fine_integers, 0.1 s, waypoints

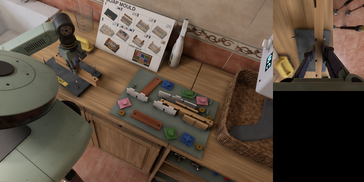R 469 189 150, 0 -1 -100, -100 0 0, 20. Base. Camera 71 -371 911, 50 27 -82, 56 -82 7
46878,18891,15003,22182,-22132,117,1964,0,0,0

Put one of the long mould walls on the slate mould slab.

45694,24887,15003,22547,-21916,-34,43,15,1,1
